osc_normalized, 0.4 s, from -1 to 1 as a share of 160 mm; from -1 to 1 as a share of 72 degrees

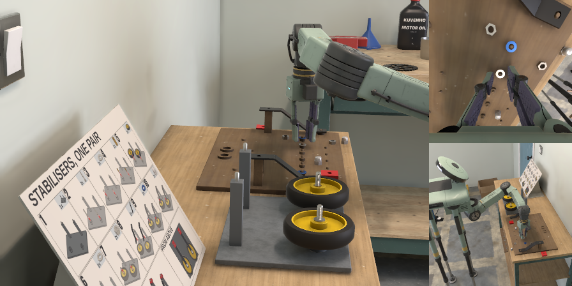R 585 -282 50, 0 1 -100, -97 -24 0, 28. Base. Camera 785 1391 551, 2 -95 -30, -100 -2 0

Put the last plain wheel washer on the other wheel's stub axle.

[0.004, -0.005, -0.010, 0.000, 0.000, 0.000, 0.54, 0.000, 0.000, 0.000]
